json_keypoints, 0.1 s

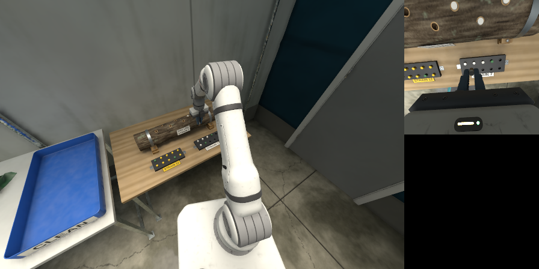R 656 51 178, 0 -1 -100, 36 -93 1, 11. Camera 1 137 793, 66 -11 -75, -16 -99 0
{"arm": {"points": [655.9, 51.7, 297.6, 650.7, 65.7, 177.5, 662.0, 36.5, 177.7]}}

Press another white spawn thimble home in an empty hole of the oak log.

{"arm": {"points": [683.4, 92.7, 314.3, 678.6, 105.8, 194.3, 689.1, 78.8, 194.4]}}
